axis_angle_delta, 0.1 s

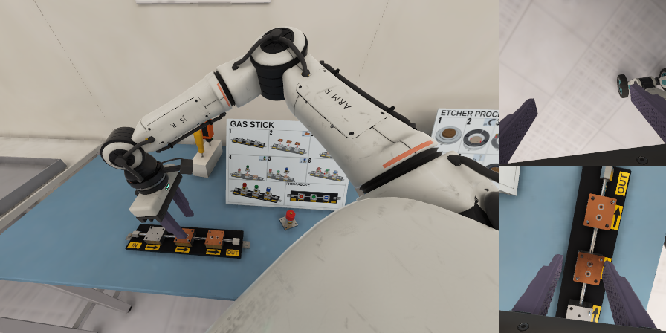R 437 -80 942, -10 -11 -99, -73 68 0, 55. L 329 501 1210, 0 0 -100, 0 -100 0, 128. Base. Head -41 41. Camera 133 -55 1369, 56 -50 -66, -66 -75 0

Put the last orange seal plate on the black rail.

right position: 0.6 -3.5 3.9; rotation: -0.03 0.02 1.00 5.8
left position: 0.0 0.0 0.0
base: 0.0 0.0 0.0
head: 0.1 0.0
